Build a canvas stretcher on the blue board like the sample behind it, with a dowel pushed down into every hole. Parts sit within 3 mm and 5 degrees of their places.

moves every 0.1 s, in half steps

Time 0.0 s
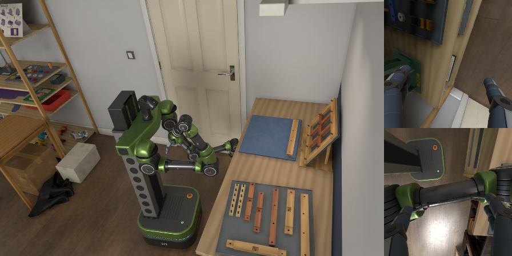C537 R443783564500600500598500478126t500425646i512574647m488574647e487808557 L547940694547588507414545523126t500575645i512426647m488426647e450889679

R498500499 L498498499
L489508490500502500500
L475522474499504502500
L452542452497506505500
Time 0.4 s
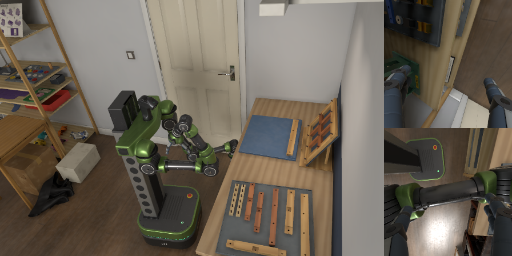C537 R443783564500600500598500478126t500425646i512574647m488574647e487808557 L545943692547588506414544524126t500575645i512426647m488426647e448890679

L431558433496510507500
L411570423496512509500
L397574418495512511500
L389574423497512512500
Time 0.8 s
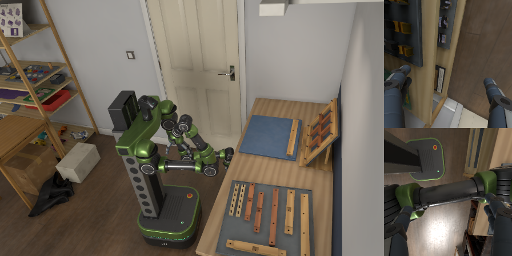C537 R443783564500600500598500478126t500425646i512574647m488574647e487808557 L529955678542591501413540528126t500575645i512426647m488426647e437893676

L381572428497512512500
L376568435497514512500
L371566441497514512500
L371560450497514512500
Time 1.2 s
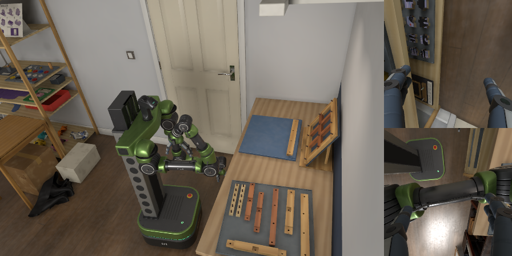C537 R443783564500600500598500478126t500425646i512574647m488574647e487808557 L508967667535593496413534535126t500575645i512426647m488426647e421895676

L371554459498512513500
L386544469498510513500
L408532479498508508500
L441520489497506505500
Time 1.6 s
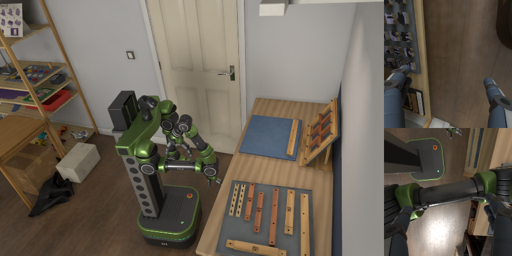C537 R443783564500600500598500478126t500425646i512574647m488574647e487808557 L488975662529595494413529540126t500575645i512426647m488426647e408895679

L469510496
hold
hold
L500498500
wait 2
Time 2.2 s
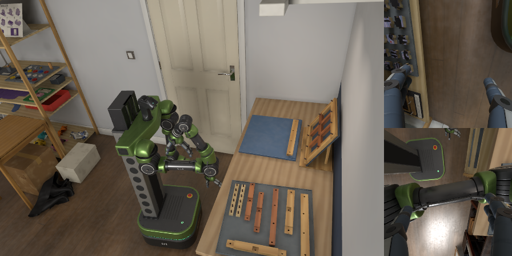C537 R443783564500600500598500478126t500425646i512574647m488574647e487808557 L486976661528596493413529541126t500575645i512426647m488426647e405894680

hold
L500498500
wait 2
R497498501 L498498499
R497494501 L498494499
R497488501e500490500 L498488499e503490499
R497482501e500484500 L500480500e503482499
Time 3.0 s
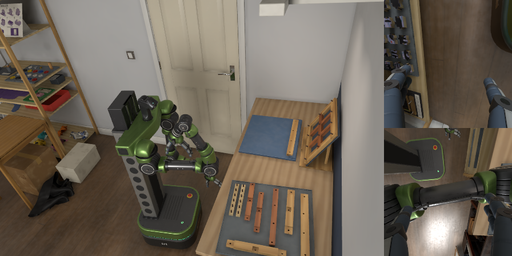C537 R443782564500600500598500478126t500425646i512574647m488574647e487807557 L486975661528596493413529540126t500575645i512426647m488426647e405894680

R497474501e500476500 L500474500e503472499
R497466501e500468500 L500466500e503466499
R498458499e500460500 L500458500e503458499
R498450499e501452498 L500450500e503452499
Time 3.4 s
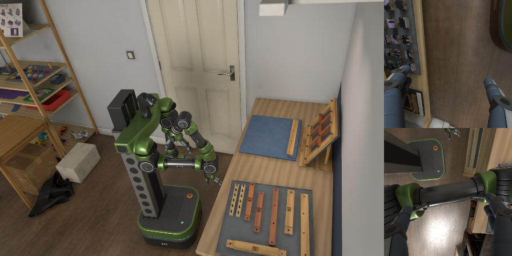C537 R443776564500600500598500478126t500425646i512574647m488574647e487802557 L486969661528596493413529541126t500575645i512426647m488426647e405888680

R498444499e501446498 L500444500e500448500
R497436501e500438500 L498436499e500448500
R497438501e500440500 L497438501e500448500
R497442501e500444500 L497442501e500448500
